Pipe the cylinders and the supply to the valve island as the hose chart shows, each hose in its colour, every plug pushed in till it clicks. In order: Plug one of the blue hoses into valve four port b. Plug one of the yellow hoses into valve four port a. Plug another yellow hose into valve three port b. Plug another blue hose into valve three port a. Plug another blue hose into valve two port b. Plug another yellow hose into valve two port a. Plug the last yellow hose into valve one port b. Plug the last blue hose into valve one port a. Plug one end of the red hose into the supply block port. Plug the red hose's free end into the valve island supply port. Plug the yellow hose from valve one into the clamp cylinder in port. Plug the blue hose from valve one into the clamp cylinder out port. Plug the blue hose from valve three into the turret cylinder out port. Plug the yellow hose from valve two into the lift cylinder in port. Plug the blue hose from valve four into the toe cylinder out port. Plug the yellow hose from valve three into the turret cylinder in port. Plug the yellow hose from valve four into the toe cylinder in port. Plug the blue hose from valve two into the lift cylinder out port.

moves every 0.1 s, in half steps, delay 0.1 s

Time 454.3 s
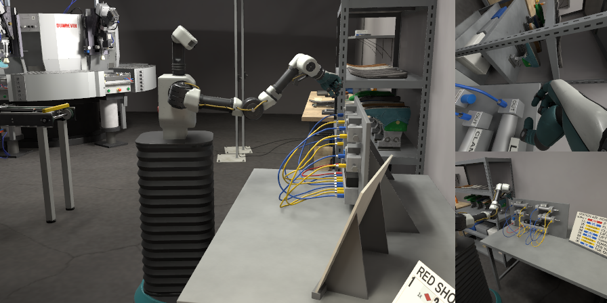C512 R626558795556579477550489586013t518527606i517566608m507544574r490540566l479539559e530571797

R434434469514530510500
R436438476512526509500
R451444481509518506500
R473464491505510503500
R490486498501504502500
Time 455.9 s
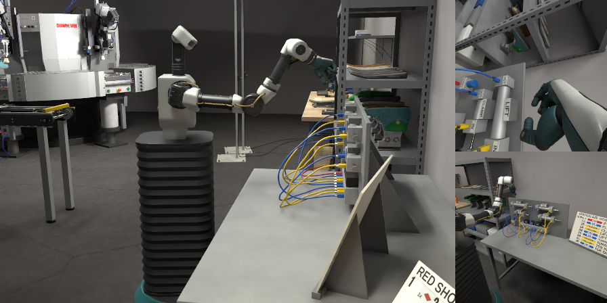C512 R616547772552581474560487579013t518527606i517566608m507544574r490540566l479539559e530568782

R490532411488482489500
R480538408488480489500
R469544410487478486500
R462546414487478486500
R459548417486478488500
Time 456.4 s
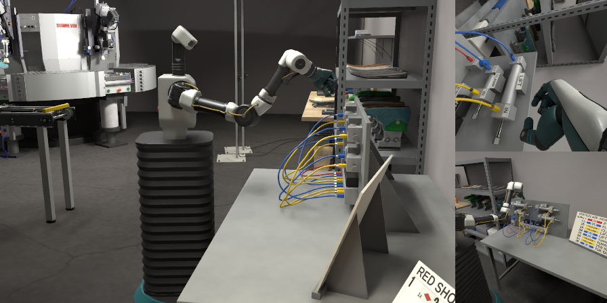C512 R612556750564573476545490589013t518527606i517566608m507544574r490540566l479539559e523576765

R459548419486478488500
R457550419486480488500
R457550417488480489500
R462548416488482489500
R467544417490484491500
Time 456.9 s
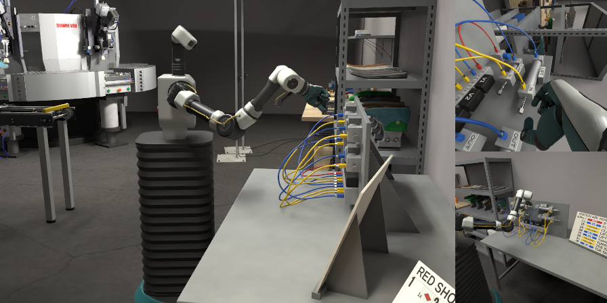C512 R601571726576562481526498597013t518527606i517566608m507544574r490540566l479539559e502584738

R474538425493488494500
R483522454497494495500
R493506486499498498500
hold
hold
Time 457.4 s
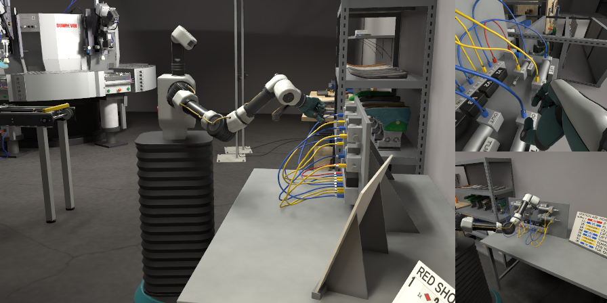C512 R598577715579559484520500598013t518527606i517566608m507544574r490540566l479539559e496583733

hold
hold
B500497500
B501489500
B503478500
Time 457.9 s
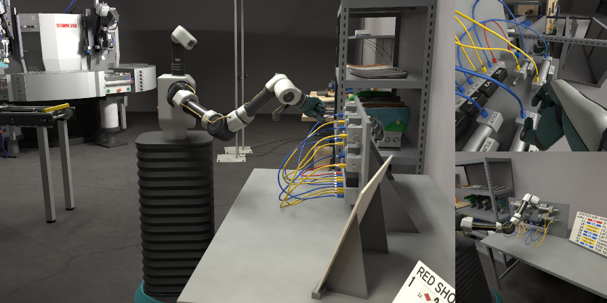C512 R598576714579559483520501598013t518527606i517566608m507544574r490540566l479539559e497583731

B505468499
B506460499
B506456499
B506454499
B505457499
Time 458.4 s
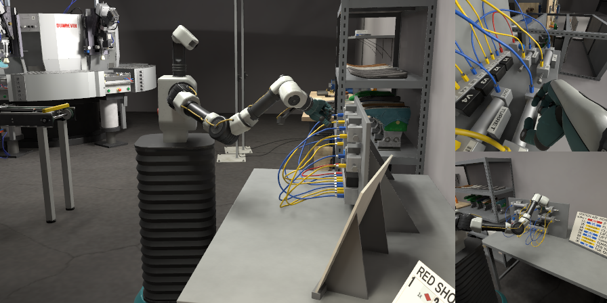C512 R601577691579559483521500598013t518527606i517566608m507544574r490540566l479539559e499583709

B504464500
B504472500
B502483499
hold
hold
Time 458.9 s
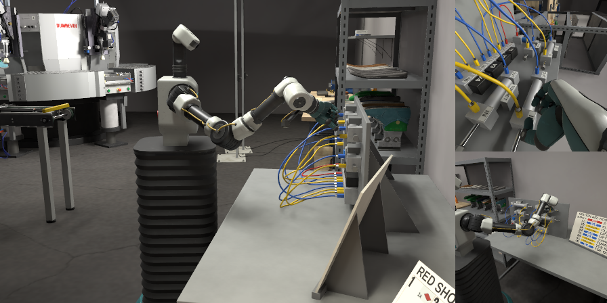C512 R603577678579559483521500598013t518527606i517566608m507544574r490540566l479539559e501583697

hold
hold
hold
hold
hold
